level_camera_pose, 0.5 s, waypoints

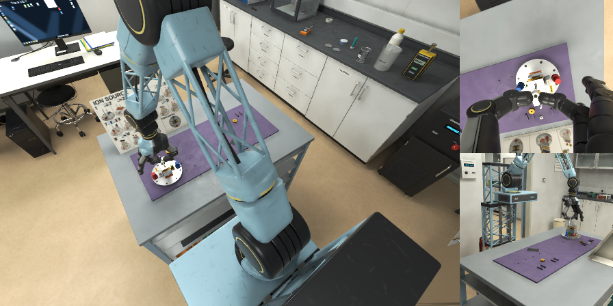R -304 766 538, 0 100 0, -96 0 -27, 8, tips 0 -18 157, 30 95 176, 0 13 160, -30 95 176. Base. Camera 913, 0 80 61, 100 0 0
R424691384500600500404500473008t500500500i500500500m500500500r500500500 B500500500

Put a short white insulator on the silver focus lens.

R424693384500600500404500473000t500502499i500509496m500497499r500510495
